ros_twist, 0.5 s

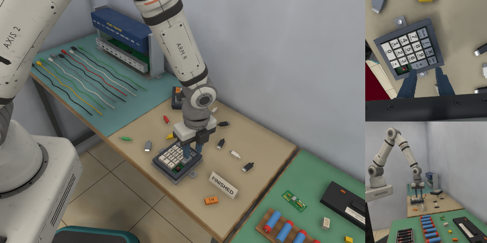R 227 -419 893, 0 0 -100, 61 -80 0, 34. Base. Camera -259 -408 1479, 72 3 -69, 9 -100 4

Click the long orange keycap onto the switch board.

twist: {linear: {x: -0.179, y: -0.097, z: -0.028}, angular: {x: 0.01, y: -0.01, z: -0.61}}
gripper: {position: 0.047}
cmd_vel: {linear: {x: 0.000, y: 0.000}, angular: {z: 0.000}}
